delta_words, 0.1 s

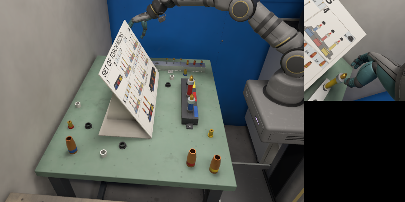R -74 451 1017, -21 98 2, -97 -21 8, 40, tips 13 13 104, 20 65 105, 6 66 105. Base. Camera 627, 0 64 77, 100 0 0

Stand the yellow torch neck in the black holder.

R down 2 tipaway 0t500500500m500500500 B500500500
